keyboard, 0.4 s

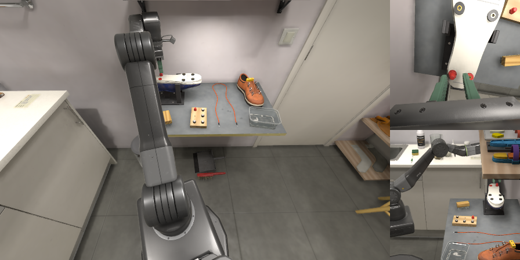R -196 414 825, 0 100 1, 28 1 -96, 31. Camera 608, 0 75 66, 100 0 0

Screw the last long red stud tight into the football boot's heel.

> d61 r6 s47 q13
